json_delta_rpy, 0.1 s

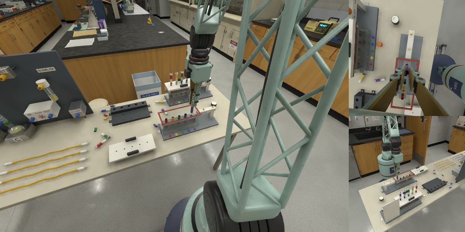R 520 -225 190, 0 0 -100, -98 18 0, 14. Base. Camera 51 170 682, 61 -35 -71, -50 -87 0

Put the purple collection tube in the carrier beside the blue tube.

{"arm": {"position": {"x": 0.6, "y": 0.0, "z": -4.1}, "grip": 0.03}}
